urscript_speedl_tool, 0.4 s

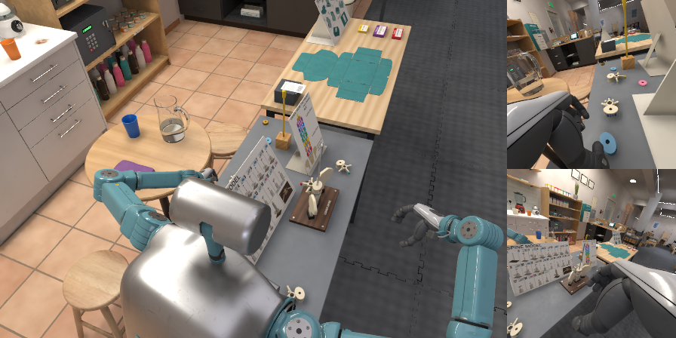R 366 871 612, -47 88 9, 3 -9 100, 58, tips 15 10 124, 24 83 125, 6 84 125. L -193 1204 1090, 44 90 3, 6 0 -100, 31, tips 16 -15 107, 16 -78 108, 6 -43 74. Base. Camera 1988, -3 71 70, 100 4 0

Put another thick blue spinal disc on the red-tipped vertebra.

speedl(in_tool([0.000, 0.000, 0.000, 0.00, 0.00, 0.00]), a=5) # right
rq_move(99) # right
set_thumb([0.000, 0.000, 0.000]) # right
set_index([0.000, 0.000, 0.000]) # right
set_middle([0.000, 0.000, 0.000]) # right
speedl(in_tool([-0.015, 0.003, 0.050, 0.03, 0.01, -0.06]), a=5) # left
rq_move(174) # left
set_thumb([0.000, 0.000, 0.000]) # left
set_index([0.000, 0.000, 0.000]) # left
set_middle([0.000, 0.000, 0.000]) # left
set_base([0.000, 0.000, 0.000])
